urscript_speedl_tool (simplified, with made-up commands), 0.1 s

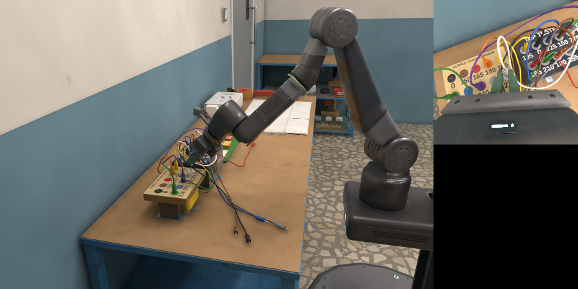R -94 489 1074, -54 76 35, 54 0 84, 11. Base. Camera 628, -1 38 93, 100 3 0

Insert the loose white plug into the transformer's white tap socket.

speedl(in_tool([-0.023, 0.002, 0.027, 0.00, 0.00, 0.00]), a=5)
rq_move(255)
set_base([0.000, 0.000, 0.00])
